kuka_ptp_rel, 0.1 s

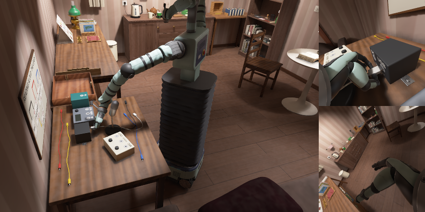R joints -11 147 28 134 113 -104 -101, 396 -361 525, 90 -32 -28, -42 -80 -43, 81, tips 13 -10 103, 18 89 104, 3 90 105. L joints 54 63 -111 60 -141 71 -16, 379 647 36, 33 38 -86, 68 -73 -6, 7, tips 14 -24 91, 16 -50 92, 5 -38 53. Torso joints 349. Base. Camera -474 1535 998, 34 -76 -55, -90 -43 4

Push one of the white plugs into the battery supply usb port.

R: PTP_REL {A1 0.06, A2 0.00, A3 -0.01, A4 0.05, A5 0.05, A6 -0.03, A7 0.03}
L: PTP_REL {A1 -0.38, A2 -0.19, A3 0.11, A4 -0.50, A5 0.10, A6 -0.40, A7 0.06}
L: GRIP(0.0)
L: SET_thumb({thumb_x 0.4, thumb_y 1.3, thumb_z 1.3})
L: SET_index({index_x -0.3, index_y -1.0, index_z 1.9})
